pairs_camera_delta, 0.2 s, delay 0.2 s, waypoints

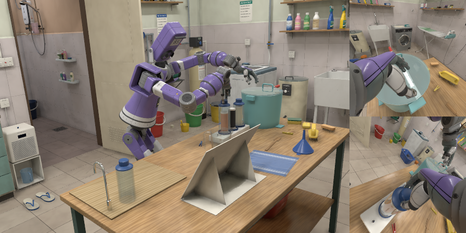R 314 -99 2015, 5 96 28, 31 -28 91, 37, tips 15 20 125, 24 71 125, 6 72 125, -10 43 55. L 542 -241 2199, 38 90 -22, -80 21 -56, 63, tips 15 -8 124, 24 -86 125, 6 -86 125, -10 -40 66. Base. Camera 742, -5 -96 -28

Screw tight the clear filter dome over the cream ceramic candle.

R: position x=+1 y=+22 z=+7 rotation rx=+0.0 ry=+0.0 rz=-0.1 grip=-15 thumb thumb_x=+2 thumb_y=+18 thumb_z=-4 index index_x=-1 index_y=-10 index_z=-2 middle middle_x=+0 middle_y=-8 middle_z=-3 ring ring_x=+0 ring_y=+0 ring_z=+0 | L: position x=+0 y=-1 z=+0 rotation rx=+0.1 ry=+0.1 rz=+0.0 grip=+1 thumb thumb_x=+0 thumb_y=+0 thumb_z=+0 index index_x=+0 index_y=+0 index_z=+0 middle middle_x=+0 middle_y=+0 middle_z=+0 ring ring_x=+0 ring_y=+0 ring_z=+0 | base forward=+0 left=+0 turn_left=+0.0
